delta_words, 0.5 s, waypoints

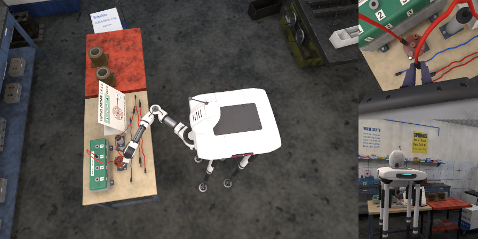R -482 1838 516, -36 93 6, 15 0 99, 14. Base. Camera 2018, -3 91 42, 100 3 0

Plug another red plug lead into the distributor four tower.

R left 49 up 3 away 28 tipnear 1 ccw 19 tipleft 18 close 14 B500500500
